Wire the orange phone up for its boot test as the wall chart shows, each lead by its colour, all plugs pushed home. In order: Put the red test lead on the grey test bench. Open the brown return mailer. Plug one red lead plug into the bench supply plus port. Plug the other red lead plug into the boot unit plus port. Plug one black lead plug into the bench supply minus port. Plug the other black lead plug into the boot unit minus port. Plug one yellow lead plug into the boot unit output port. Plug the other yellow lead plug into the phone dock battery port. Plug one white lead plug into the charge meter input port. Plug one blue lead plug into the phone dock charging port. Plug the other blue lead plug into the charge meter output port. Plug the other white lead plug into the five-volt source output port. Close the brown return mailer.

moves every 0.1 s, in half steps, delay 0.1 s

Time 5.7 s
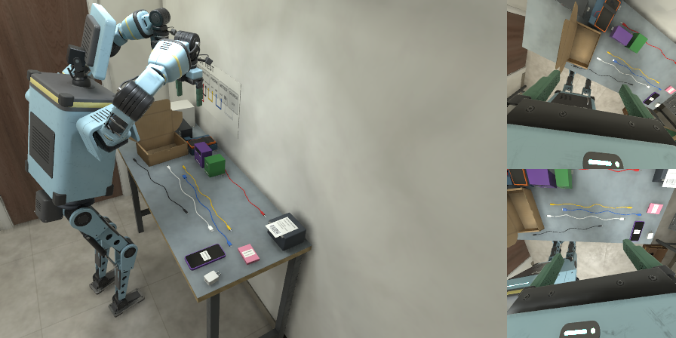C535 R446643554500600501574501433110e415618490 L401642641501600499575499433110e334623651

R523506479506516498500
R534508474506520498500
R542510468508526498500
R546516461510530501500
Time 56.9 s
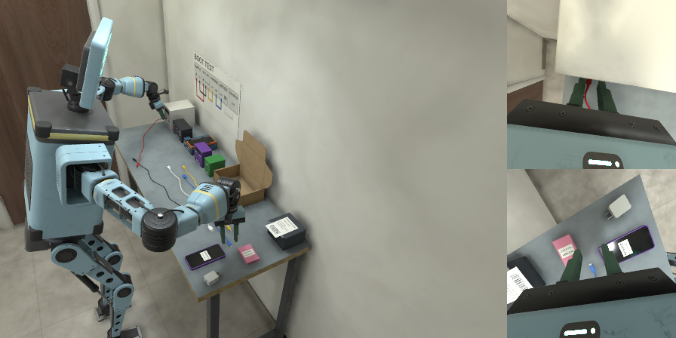C535 R495742470508597476405500469036e447682419 L369750727527595514548500412022e312680658

L495444414498546500500
L498456404498552498500
L498464400498554498500
L496472398496554500500e445490489
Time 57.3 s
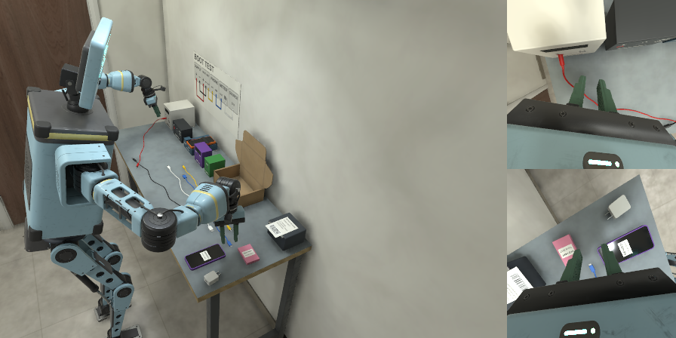C535 R495742470508597476405500469036e447682419 L368740707530595503513499401022e295675656

L496480396496556500500e455494489
L496488394496556498500e461500490
L495492391496554498500
L495494391498554500500
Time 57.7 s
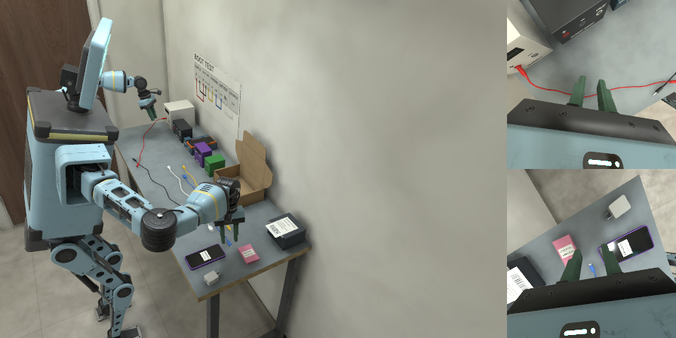C535 R495742470508597476405500469036e447682419 L368737684530595489472498404022e285674654

L495498391498556500500
L494498393496556498500
L493500391496554500500
L492504393496554500500
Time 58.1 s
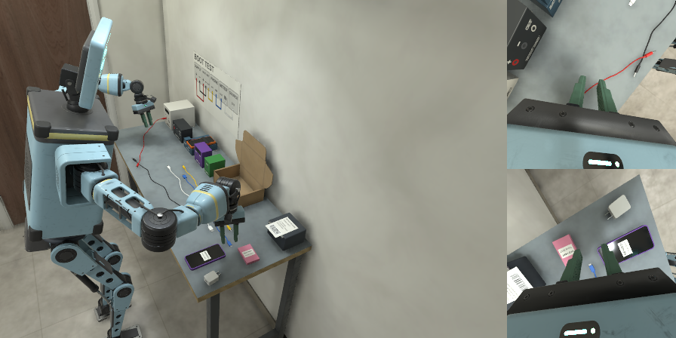C535 R495742470508597475405500469036e447682419 L367736663524594478440497420022e281675652

L492508395496556500500
L492514397496556500500
L492522399496554498500
L490532403496552498500e525494510
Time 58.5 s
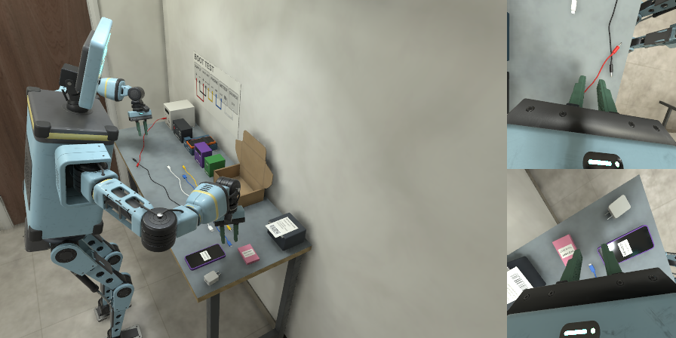C535 R495742470508597475405500469036e447682419 L365740638512594468410497457022e283676653

L490540405498552500500e537496512
L491552411498552500500
L491564419496546498500
L493568443498532498500
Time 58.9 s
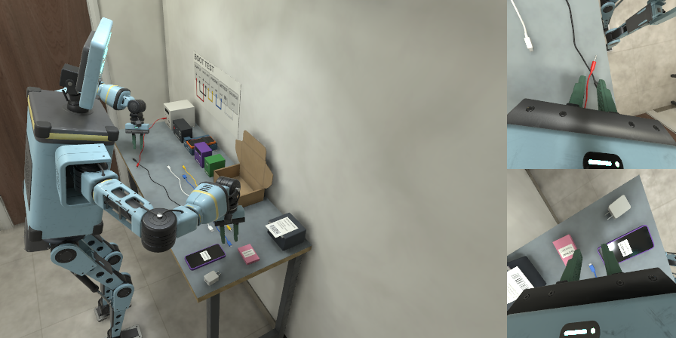C535 R495742470508597476405500469036e447682419 L363751618500593464400497493022e293677656

L496560470498516500500
L499536488
L500512498
hold
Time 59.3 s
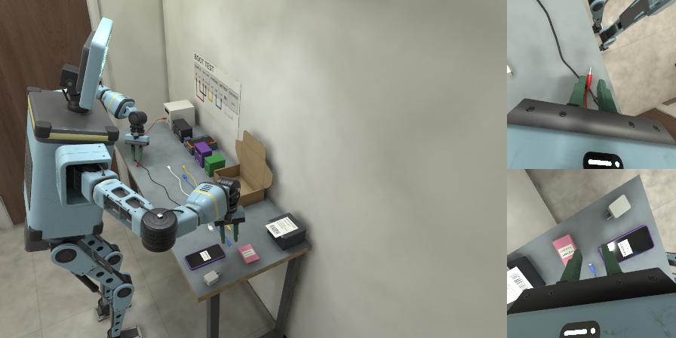C535 R495742470508597475405500469036e447682419 L363759614497593463400497501022e297680657

hold
hold
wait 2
L500512492502496496495
L503524486504492494500
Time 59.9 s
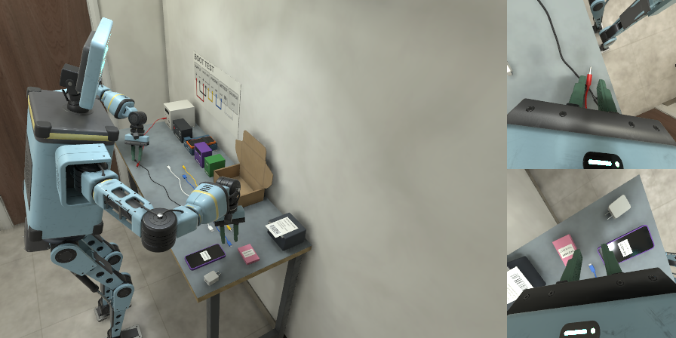C535 R495742470508597476405500469036e447682419 L363760614498593464400497500022e297680657

L503528488504492496500
L502528492502494498500
L502526496
L500520500e510500501
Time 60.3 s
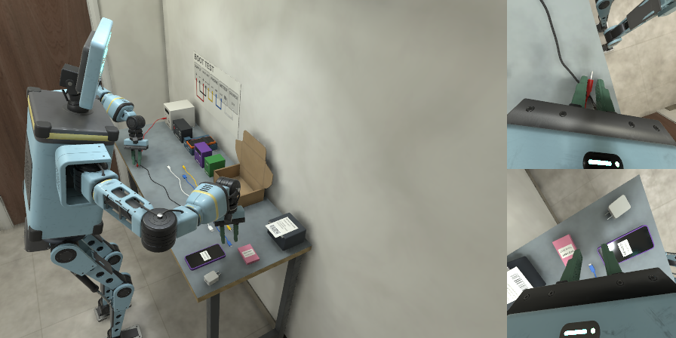C535 R495742470508597476405500469036e447682419 L363766612502594466400500495017e298682657

L500512500
hold
hold
hold
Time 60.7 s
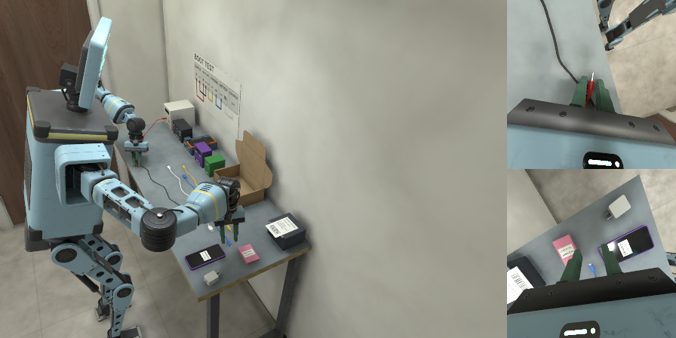C535 R495742470508597475405500469036e447682419 L363768612502594466400500495017e299682657

hold
L499500512
L499500522
L499500518
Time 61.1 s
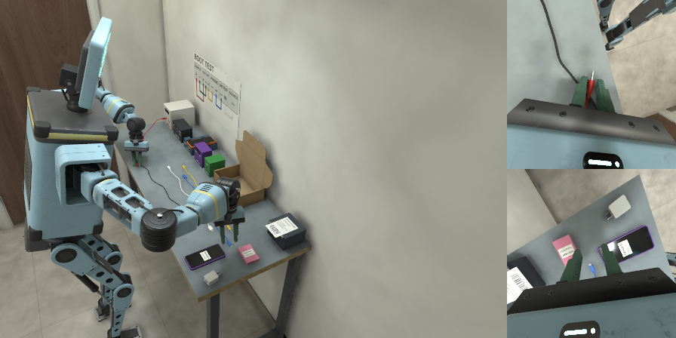C535 R495742470508597476405500469036e447682419 L363768614502594466400500495017e298681657

hold
hold
hold
hold
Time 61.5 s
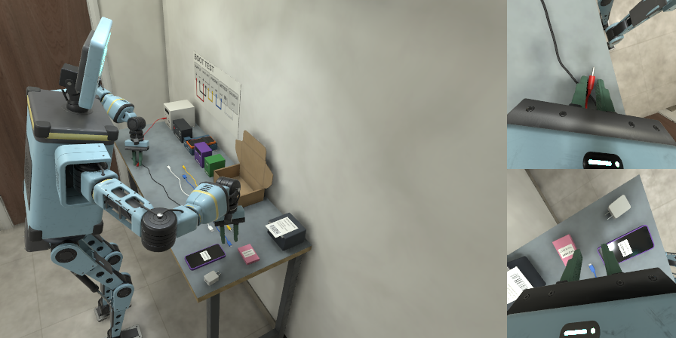C535 R495742470508597476405500469036e447682419 L363768615502594466400500495017e298681657

L500500500500500500483
hold
hold
hold
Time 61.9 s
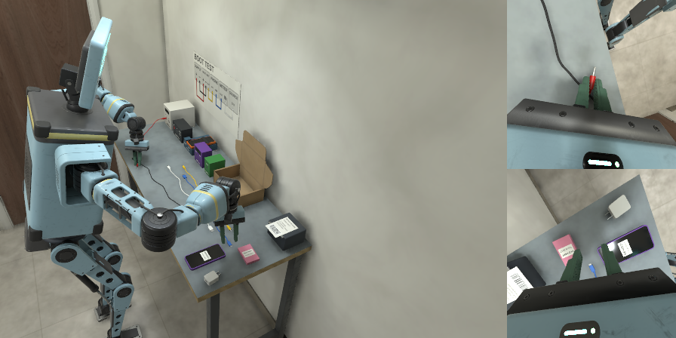C535 R495742470508597476405500469036e447682419 L363768615502594466400500495009e298681657

hold
hold
L503466512500496500500
L506432526502490500500
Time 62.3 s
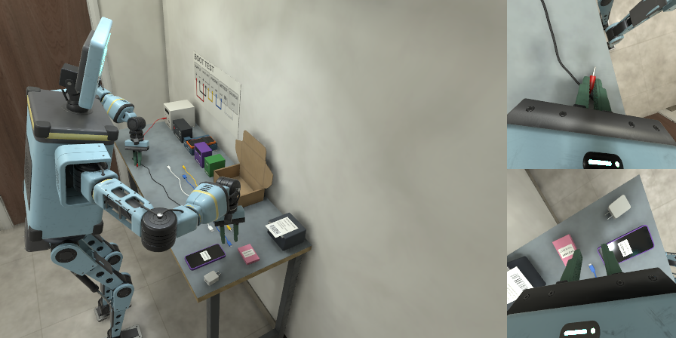C535 R495742470508597475405500469036e447682419 L363767615502594466400500495009e298681657

L507426547500474500500
L508440565500458500500
L510462573500450500500
L510482573500448500500
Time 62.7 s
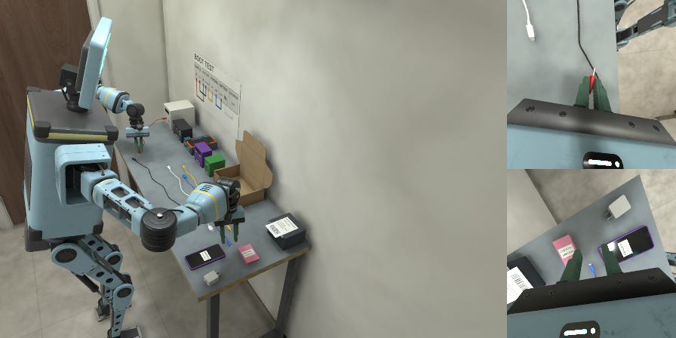C535 R495742470508597476405500469036e447682419 L365752628512594468406500466009e286678654

L510492571500448500500
L510494571500448500500
L508494573500446500500
L508494573500446500500
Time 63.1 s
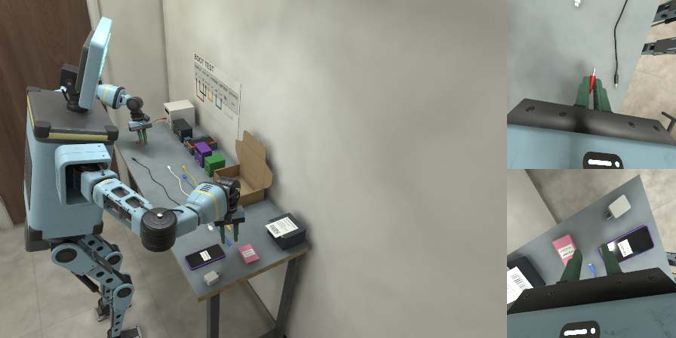C535 R495742470508597476405500469036e447682419 L367750642522594474423500436009e282678653

L508494573500446500500
L508496573500446498500
L508494573502448498500
L506494572502448500500
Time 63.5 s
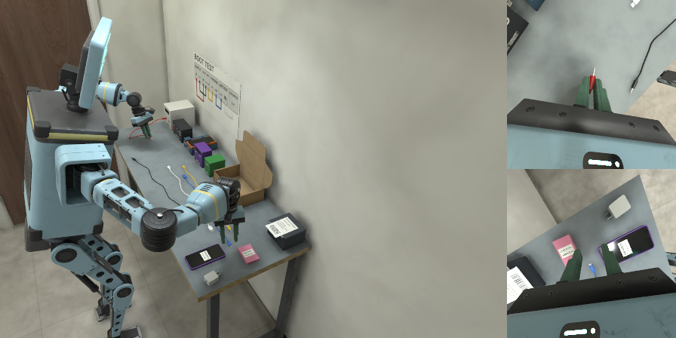C535 R495742470508597476405500469036e447682419 L368749660532594486460500408009e279678651

L506494572500446500500
L508494573500448500500
L508494573502448500500
L506494574502446500500e514490507
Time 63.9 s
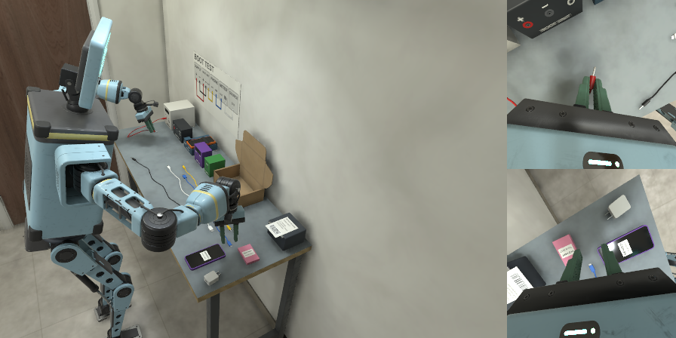C535 R495742470508597476405500469036e447682419 L370747677535594500499500400009e280678652

L504496574500448500500
L507496575500448498500
L513504579502448500500
L523510580502452500500
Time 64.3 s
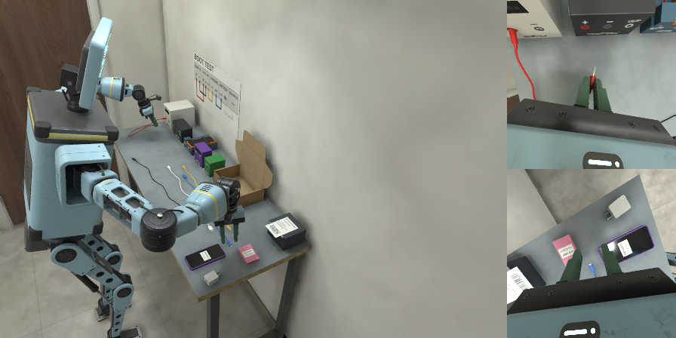C535 R495742470508597476405500469036e447682419 L371747693532594513539500408009e287676654

L534520564500466500500
L537524544500482500500
L525516524
hold
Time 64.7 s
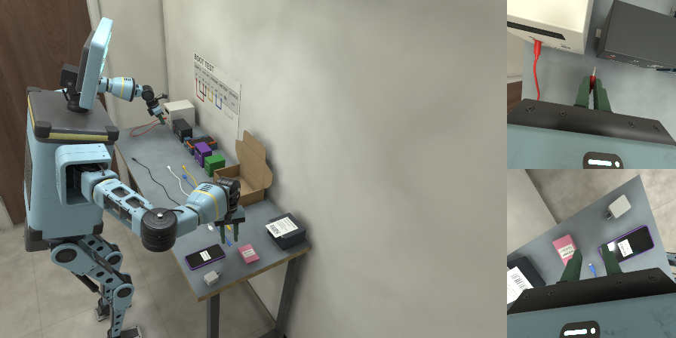C535 R495742470508597475405500469036e447682419 L377751704529594518554500416009e297677657

hold
hold
hold
hold
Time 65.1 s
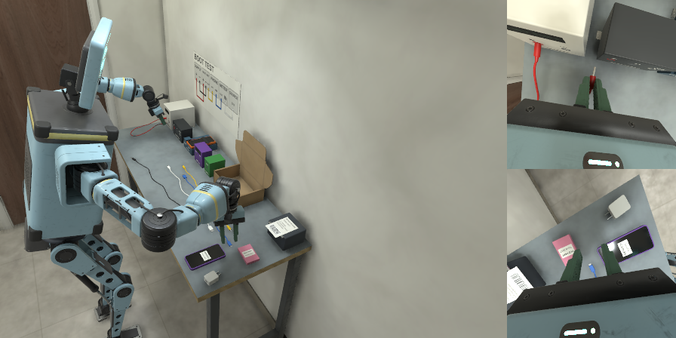C535 R495742470508597476405500469036e447682419 L378751704529594519554500416009e298677657

hold
L500500500
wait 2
L517516483500498500500
L532530470e526500504
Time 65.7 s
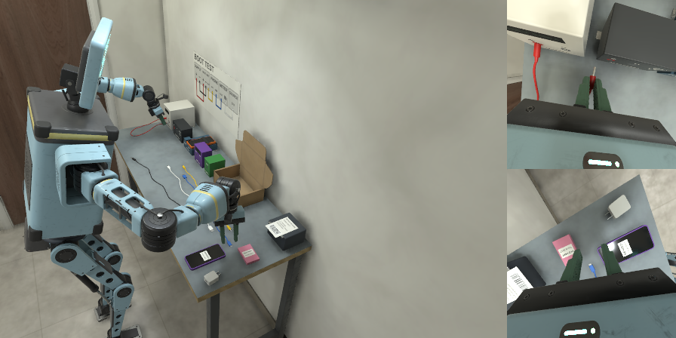C535 R495742470508597476405500469036e447682419 L378751704529594519554500416009e298677657

L537530478
L534516494
L520510499
hold
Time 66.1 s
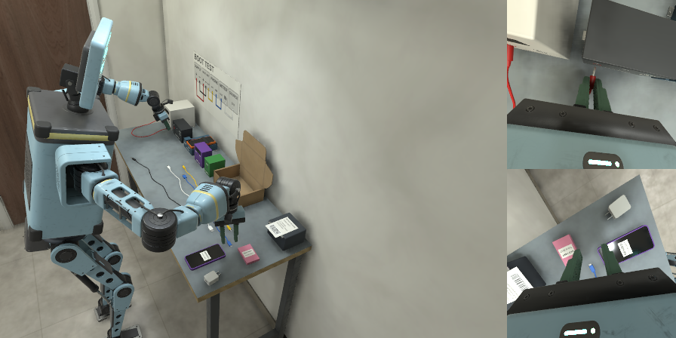C535 R495742470508597475405500469036e447682419 L386757700529594519554500416009e306678658

hold
hold
hold
L504500504
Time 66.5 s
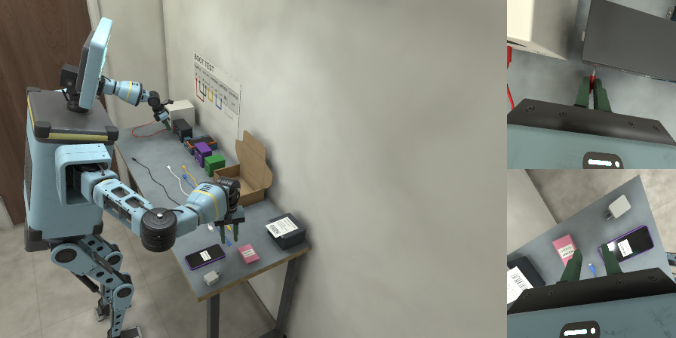C535 R495742470508597476405500469036e447682419 L386757700529594519554500416009e306678658

L508500506
L510500505
L510500505
L510500507
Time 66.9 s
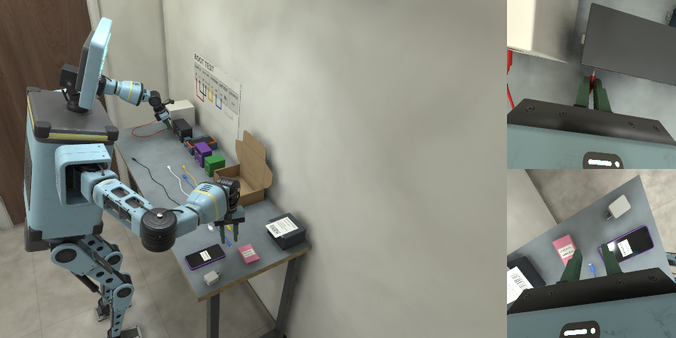C535 R495742470508597476405500469036e447682419 L387757701529594519554500416009e307678658

L512500507
L513502509
L514502507
L513502509
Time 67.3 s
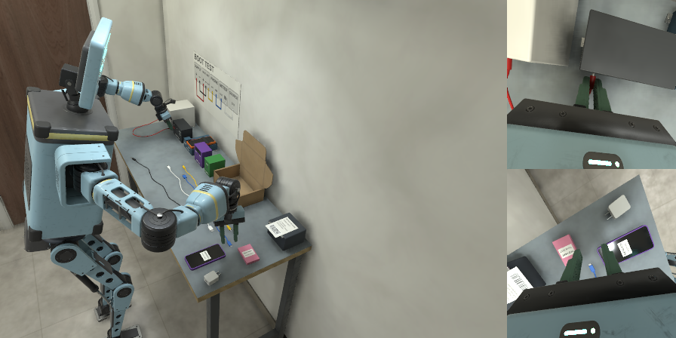C535 R494742470508597476405500469036e447682419 L388757702528594519554500416009e310678658

L517502511
L502502502500500500500
L502502502502500498500
hold
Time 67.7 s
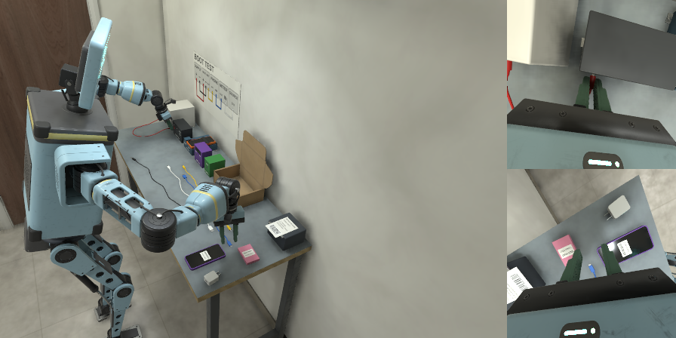C535 R495742470508597476405500469036e447682419 L388757702528594519554500416009e309678658

hold
hold
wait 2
L506500504500498498500
L510500507
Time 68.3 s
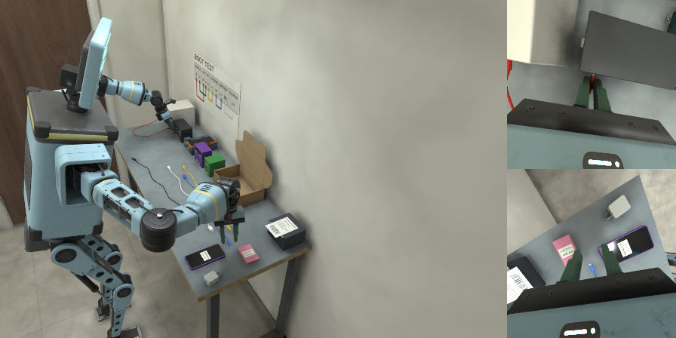C535 R495742470508597476405500469036e447682419 L388757702529594519554500416009e310679658

L513500509
L517500511502500498500
L521500513
L525500516
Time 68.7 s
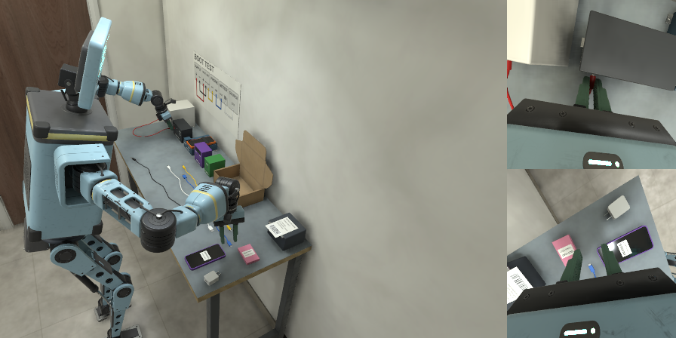C535 R494742469508597476405501469036e447682419 L388757702528594518555500416009e311679658

L504504504500500500500
L504502504502500496500
hold
hold
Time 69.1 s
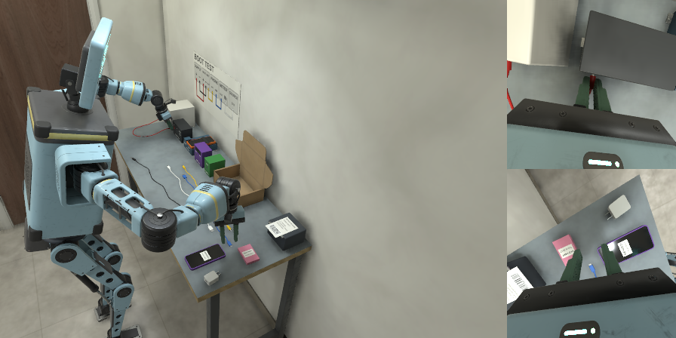C535 R495742470508597476405500469036e447682419 L388757702528594518555500416009e310679658

hold
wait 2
L510498505502500498500
L514498507
L517498511
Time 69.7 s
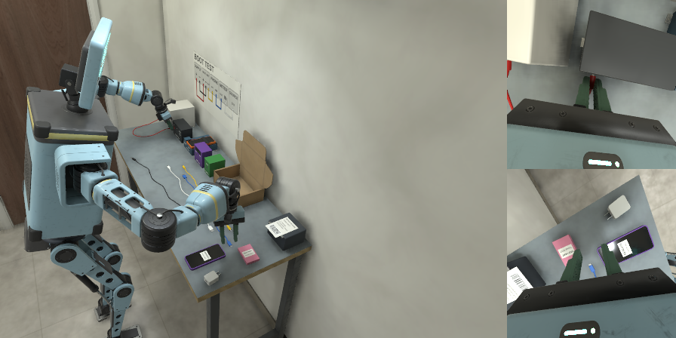C535 R495742470508597476405500469036e447682419 L388757702528594518555500416009e310679658

L519498513500500498500
L523498515
L527498518
L504504504500500500500
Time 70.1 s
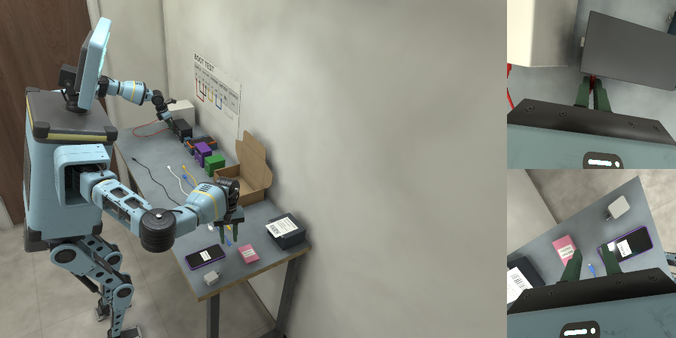C535 R494742469508597476405501469036e447682419 L388757702526595516554499416009e312679658

L504502504502500496500
hold
L506502504502500498500
hold
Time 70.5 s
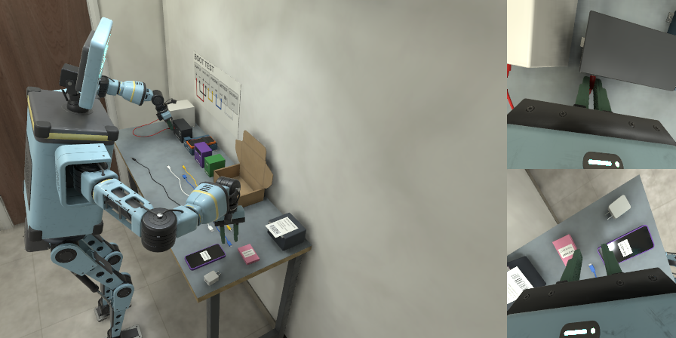C535 R495742470508597476405500469036e447682419 L388757702527595517554499416009e311679658

hold
L508500504
L510500505502500496500
L514500507504500496500
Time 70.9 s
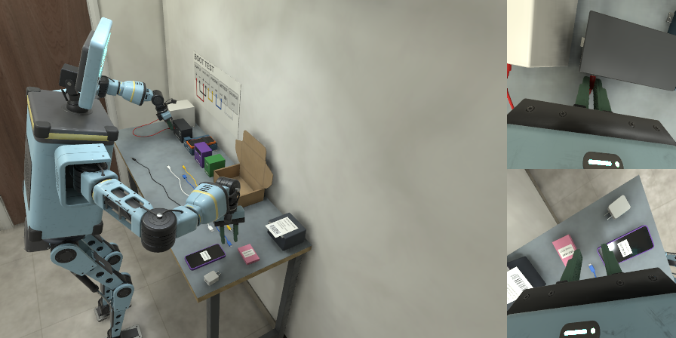C535 R495742470508597476405500469036e447682419 L388757702527595517554500416009e311679658

L515500511504498494500
L519500513
L521500513504500494500
L519500513504500494500
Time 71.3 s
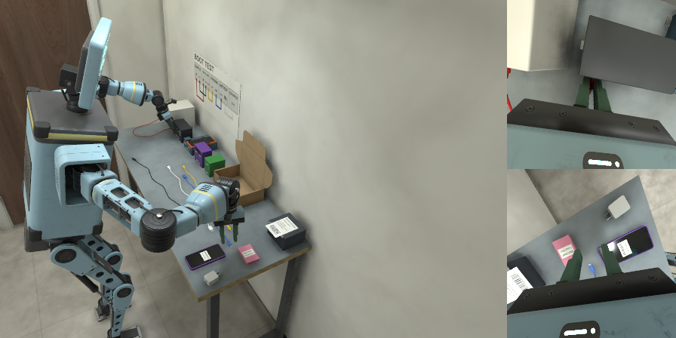C535 R494742469508597476405500469036e447682419 L389757703528594519555500416009e311680658

L523500515
L527500518504500492500
L531502520
L504504504500500502500
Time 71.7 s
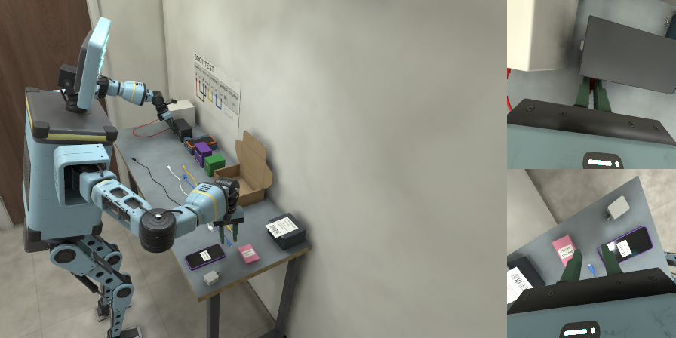C535 R494742469509597476405501469036e447682419 L390757703529594518555500416009e312680658

hold
hold
hold
L504504502500500498500
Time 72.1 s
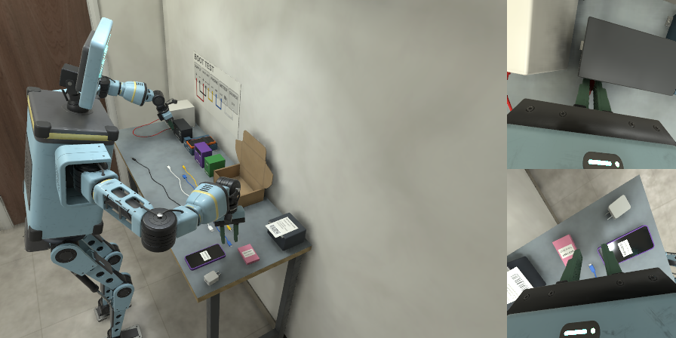C535 R495742469508597476405500469036e447682419 L390757703528594518555500416009e312680658

hold
L502504502500500500513
hold
L500502500
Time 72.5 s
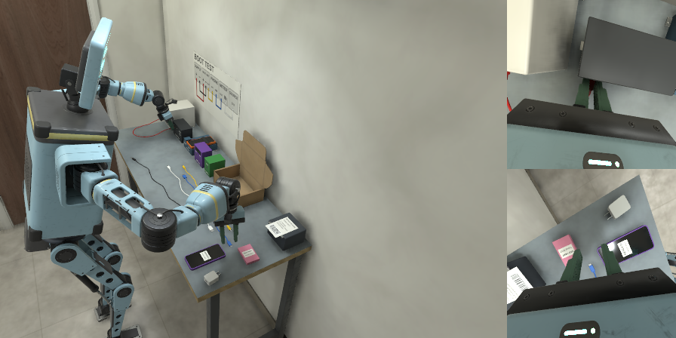C535 R495742470508597476405500469036e447682419 L390757703528594518555500416022e312680658

hold
hold
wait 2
L491468487500492500500
L480438471500482500500
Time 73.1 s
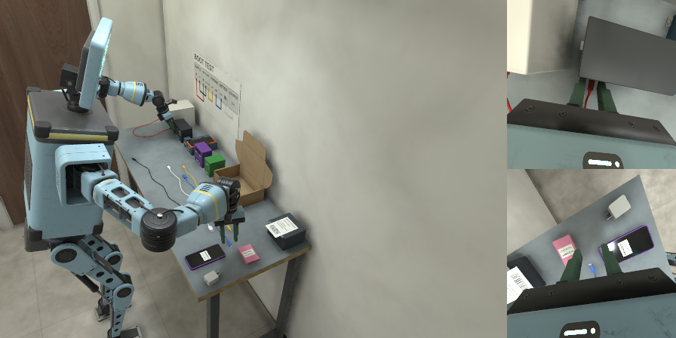C535 R495742470508597476405500469036e447682419 L390757703528594518555500416022e311680658

L471428448500466498500
L466440432500454500500
L464454426500448500500
L465468422500446500500e466486494
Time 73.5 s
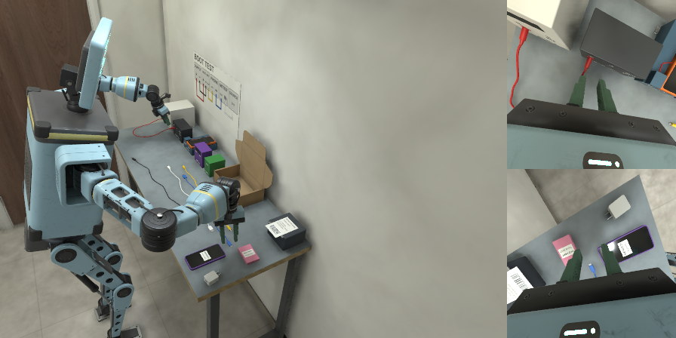C535 R495742470508597476405500469036e447682419 L383742690522594526576500435022e298674657

L463478418500446500500e478488497
L461486415500446500500
L459496411498446502500
L461494411500446500500
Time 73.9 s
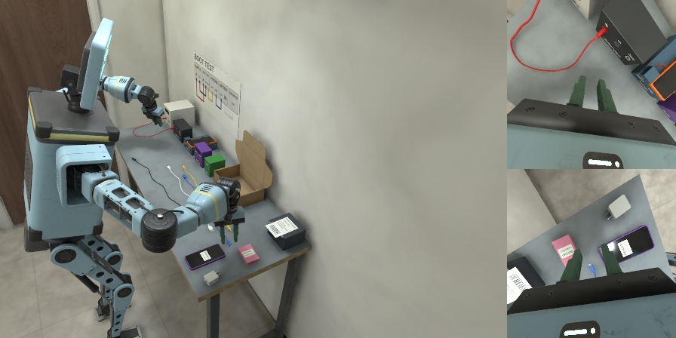C535 R495742470508597475405500469036e447682419 L375738672511594533596499471022e294673656

L461504411500446500500
L461508411498446500500
L461516411498446502500
L463524414498446502500e538500504
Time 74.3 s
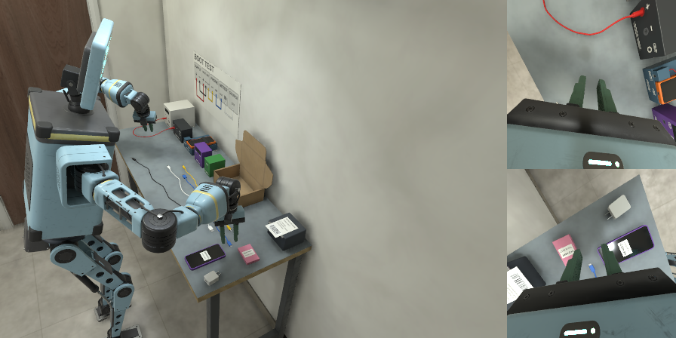C535 R495742470508597476405500469036e447682419 L367739653497594534599499511022e298673657

L463536416498446500500e544504503
L467548420498446500500
L468566426498450502500
L474572438500456500500
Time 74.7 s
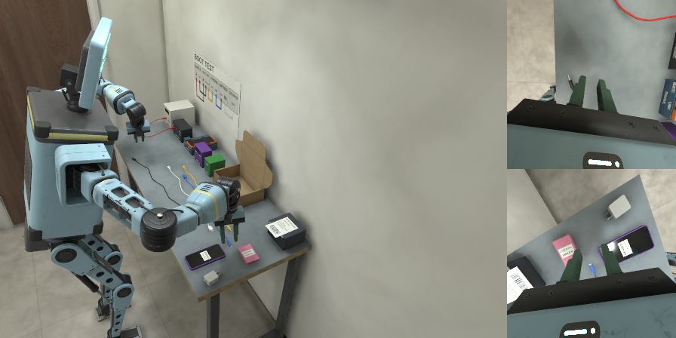C535 R495742470508597475405500469036e447682419 L360746637485594531589500545022e305675658

L482568459500472500500e522554499
L493558480498486498500e498572494
L498540492498494498500e488560493
L498518498e492528496
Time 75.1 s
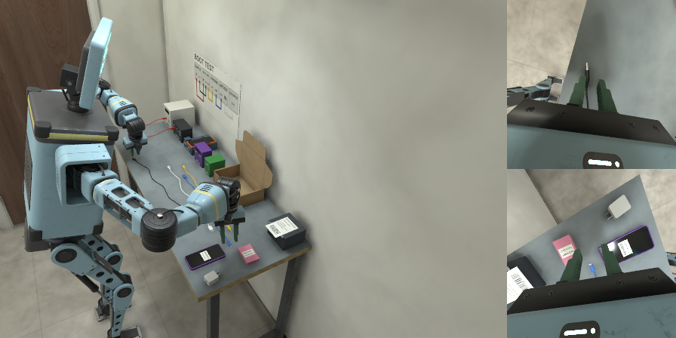C535 R495742470508597476405500469036e447682419 L356760627478594527577500564022e310687657

L500502500500500500500
hold
hold
hold
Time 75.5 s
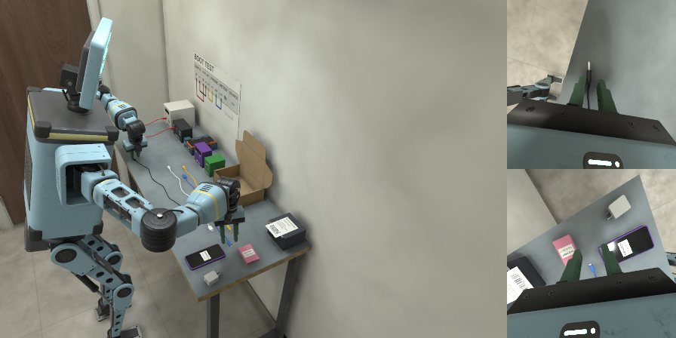C535 R495742470508597476405500469036e447682419 L356763627478594526576500565022e309690657

hold
L498502500500492500500e484532493
L496506500500482500500e469564486
L492510504500478500500e463574480
L492514506500478500500e464576474
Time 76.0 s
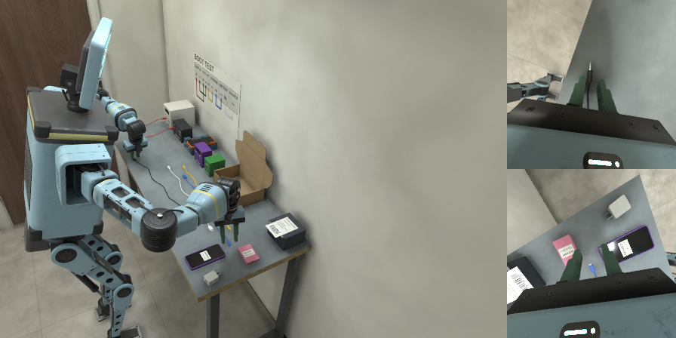C535 R495742470508597476405500469036e447682419 L356763627476594524570500571022e304701654

L492518504500480500500e470568472
L494522500e481544481
L500520500
L502510500
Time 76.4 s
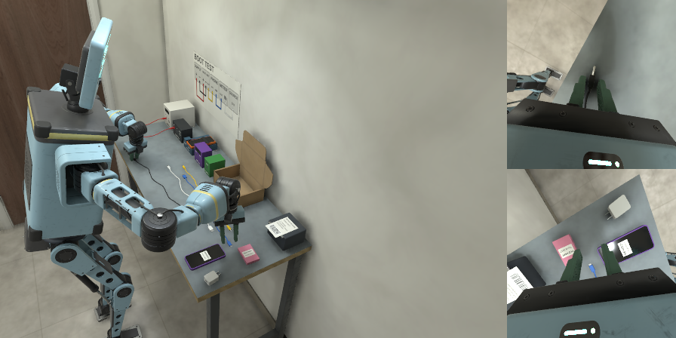C535 R495742470508597476405500469036e447682419 L354767628473594521562500578022e300711650

hold
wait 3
L500502500500500498478
hold
L500500500
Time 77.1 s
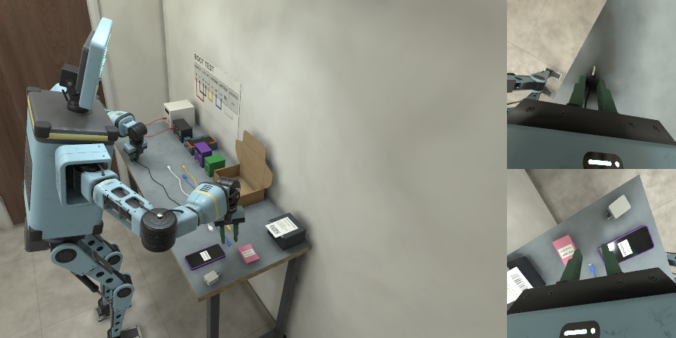C535 R495742470508597476405500469036e447682419 L354768627473594521563500578014e300711650

hold
hold
hold
hold
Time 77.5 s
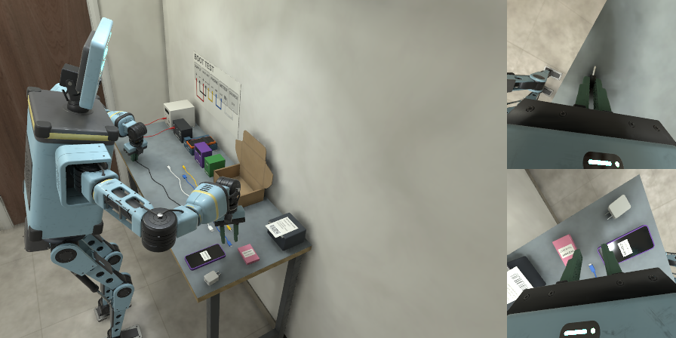C535 R495742470508597476405500469036e447682419 L354768628474594522562499578009e300711650

hold
L502464508500504500500
L501430520500510502500
L501426546500526502500
